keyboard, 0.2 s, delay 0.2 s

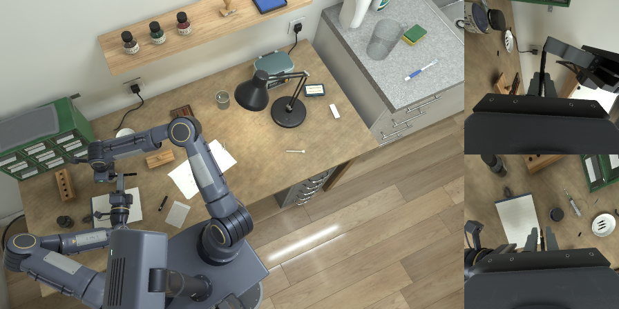R -527 1250 430, -27 96 -2, -9 -1 100, 16. L -464 1263 430, -9 0 100, 0 -100 0, 9. Base. Camera 1416, -2 92 38, 100 2 0

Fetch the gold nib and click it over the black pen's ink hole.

R> d3 r30 w12 i2 q4 l1 z12 L> x9
